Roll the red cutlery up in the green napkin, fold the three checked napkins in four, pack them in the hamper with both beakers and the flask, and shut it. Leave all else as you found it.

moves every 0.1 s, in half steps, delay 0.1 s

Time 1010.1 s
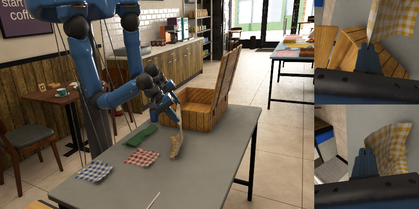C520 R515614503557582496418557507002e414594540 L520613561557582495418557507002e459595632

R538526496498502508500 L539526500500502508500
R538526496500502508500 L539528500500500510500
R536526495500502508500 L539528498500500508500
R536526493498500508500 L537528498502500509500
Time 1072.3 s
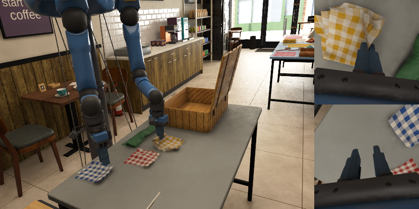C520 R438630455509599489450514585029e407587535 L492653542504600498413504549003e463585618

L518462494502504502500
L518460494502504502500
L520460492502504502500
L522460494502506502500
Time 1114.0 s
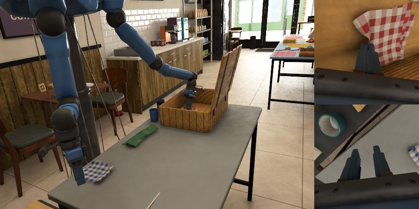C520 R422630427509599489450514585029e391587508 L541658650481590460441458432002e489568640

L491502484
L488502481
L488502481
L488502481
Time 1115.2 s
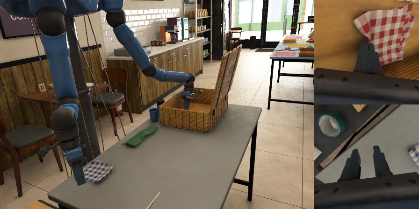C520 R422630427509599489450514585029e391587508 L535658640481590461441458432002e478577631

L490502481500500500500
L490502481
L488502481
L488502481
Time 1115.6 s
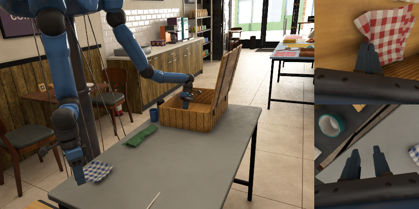C520 R422630427509599489450514585029e391587508 L533658637481590461441458431002e475579629

L488502479
L490502479
L490502481
L489502483
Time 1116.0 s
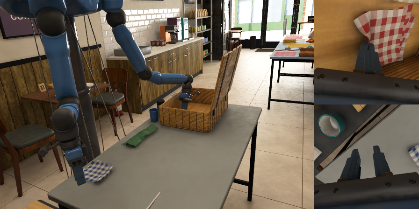C520 R422630427509599489450514585029e391587508 L531658633481590461441458432002e471581626

L490502481
L488502481
L488502481
L489502483
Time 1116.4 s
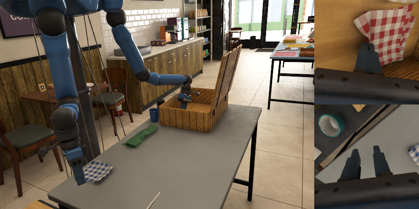C520 R422630427509599489450514585029e391587508 L528658629481590461441458432002e468583624

L491504486
L494502491
hold
hold
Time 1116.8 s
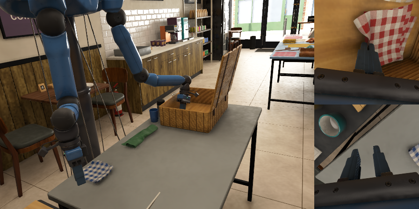C520 R422630427509599489450514585029e391587508 L527658626481590461440458432002e465584622

hold
L497502495
L494502491
L494502489
L494502489
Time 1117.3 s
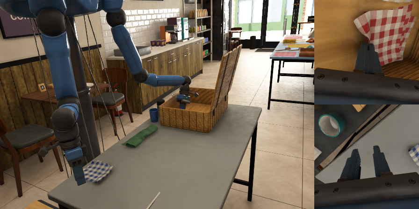C520 R422630427509599489450514585029e391587508 L526658625481590461441458432002e465584622

L494502491
L492502490
L492502490
L494502491
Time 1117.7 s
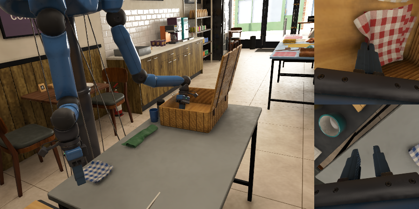C520 R422630427509599489450514585029e391587508 L525658623481590461441458432002e463585621

L494502489
L494502489
L492502490
L492502490
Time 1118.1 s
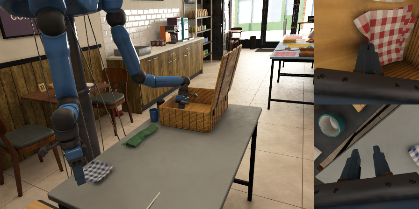C520 R422630427509599489450514585029e391587508 L524658621481590461441458432002e461585620

L494502491
L494502491
L494502491
L494502491
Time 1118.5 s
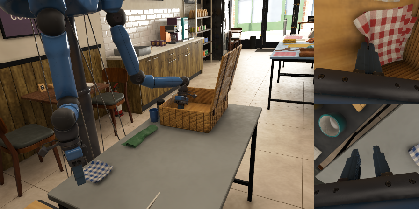C520 R422630427509599489450514585029e391587508 L523658619481590461440458432002e459585619

hold
hold
hold
L497500497500500500511
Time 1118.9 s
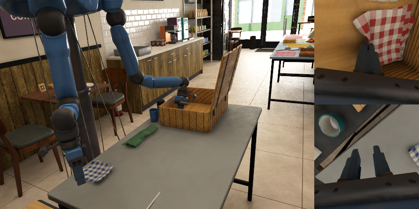C520 R422630427509599489450514585029e391587508 L522658618481590461441458432002e459586619

L493498492500500500522
L492496490
L492494490
hold
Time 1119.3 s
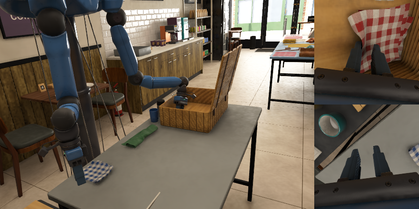C520 R422630427509599489450514585029e391587508 L521657617481590461441458432024e457586618

L498498500
L501490504
L504480509
L506474511
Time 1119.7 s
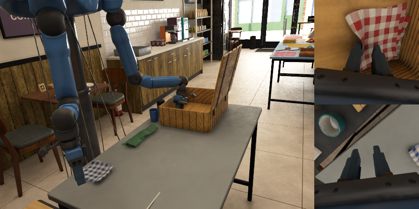C520 R422630427509599489450514585029e391587508 L521655617481590461441458432024e456586618

L506472511
L505472513
L507472514502500500500
L507468514502502498500
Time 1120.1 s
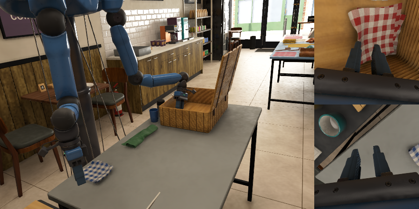C520 R422630427509599489450514585029e391587508 L522649620481590461441458432024e457586618

L511466517505506497504
L512462519508508493500
L514460519510508492506
L511468517509506494500
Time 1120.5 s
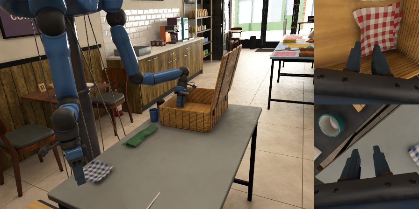C520 R422630427509599489450514585029e391587508 L525641623484592466436464432025e458586619

L508476512505506495500
L505488507503504497500
hold
hold
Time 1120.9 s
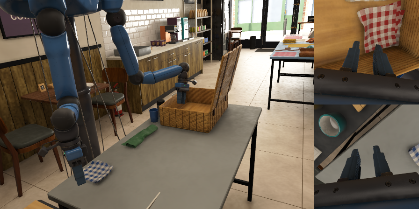C520 R422630427509599489450514585029e391587508 L526637626486594470433469433030e459586619

R499498506 L497490493501502496500
R498496512 L493476486500504490503
R496494518 L488466481501506484500
R493492521 L483458476502506480506
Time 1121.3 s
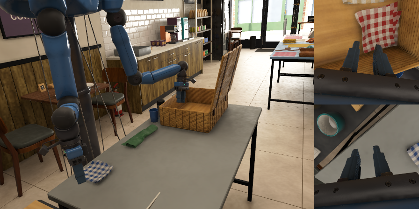C520 R422630429509599489450514585029e391587509 L525634624490595471430472435030e456586618

R492490529 L478456469503508478500
R493490533 L474458460502512480508
R493488535 L465470442503516484500
R492488537 L458482428506518489500
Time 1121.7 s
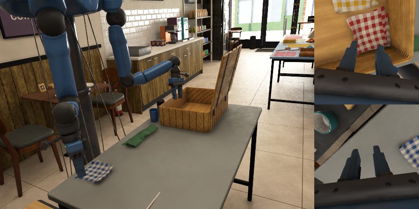C520 R420627436509599489450514585029e388588516 L519624614504596474420487441038e441588613

R492488537 L455490421510520492500
R493488535 L454492419509520494505
R493490535 L452492418508520493500
R493490533 L452492418507520495500
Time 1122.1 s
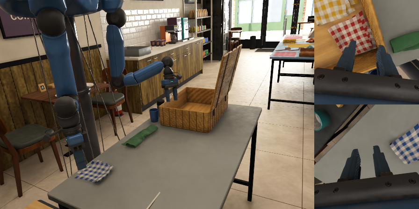C520 R419625444509599489450514585029e386588521 L510622598506598480413495452043e431587613

R494490529 L452496416507520495500
R495492523 L453502414507520497500
R497496516 L453508412504520499500
R498498510 L455512411504520501503
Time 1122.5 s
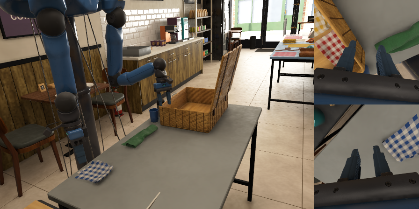C520 R418623450509599489450514585029e384587527 L499621579506599485406501466043e425586619

R499498504 L454512410504520501500
L454512408504520501500
L454514408504520501500
L454514410504520501500
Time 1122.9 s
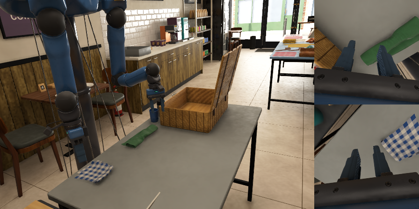C520 R418623450509599489450514585029e384587528 L489624560505599488402502481046e431587622

L455514411504520501500
L456514409503518503500
L455514411503518503500
L457518413503518503500
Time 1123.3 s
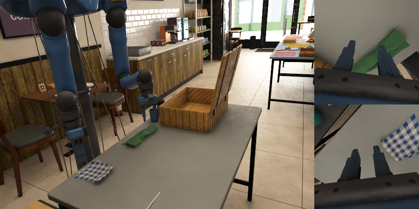C520 R418623450509599489450514585029e384587528 L478627540503600491400503496046e439588615

L459524416503514503500
L462528420503512505500
L465530423503512505500
L465532425503512505500
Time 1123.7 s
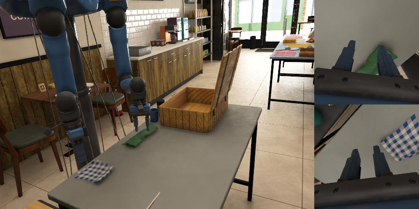C520 R418623450509599489450514585029e384587528 L469633522500600495400500507046e444587602

L465532425503510505500
L465532425503510505500
L466532427503510505500
L466532429503510505500
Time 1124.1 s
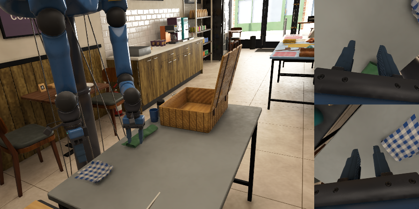C520 R418623450509599489450514585029e384587528 L461640506497600498401497515046e446584587

L469528436503510505500
L473522443503508505500
L482516459502506502500
L489510475
